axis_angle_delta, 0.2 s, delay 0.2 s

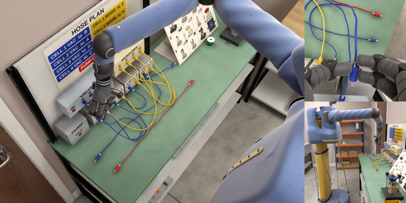R 738 119 215, -5 21 -98, -31 93 22, 7, tips 0 -17 158, 15 11 160, -15 14 160. Base. Camera 115 464 1319, 39 -40 -83, -72 -70 0

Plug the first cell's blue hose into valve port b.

position: 6.7 -3.3 -2.7; rotation: 0.12 0.03 -0.99 10.8; gripper: 0.0; thumb: 0.0 0.6 -0.3; index: 0.0 -0.6 -0.3; middle: 0.0 -0.4 -0.2
base: 0.0 0.0 0.0
